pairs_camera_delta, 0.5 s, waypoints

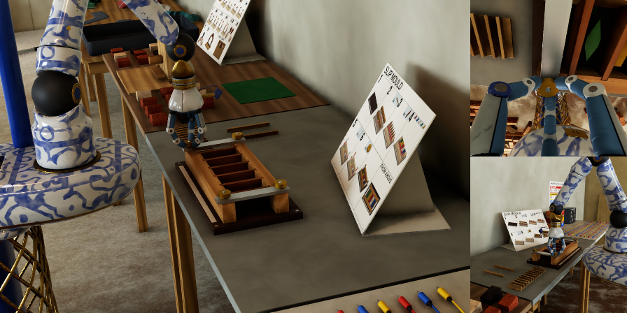R -120 -41 1992, 7 93 37, -14 38 -92, 23, tips 0 -20 146, 15 10 145, -16 12 146. Base. Camera 1638, -7 -93 -37

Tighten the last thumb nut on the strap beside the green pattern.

position x=+0 y=-2 z=+0 rotation rx=-0.4 ry=-5.7 rz=-2.4 grip=+4 thumb thumb_x=+0 thumb_y=-2 thumb_z=+0 index index_x=+2 index_y=+2 index_z=+0 middle middle_x=-3 middle_y=+1 middle_z=+0 | base forward=+0 left=+0 turn_left=+0.0
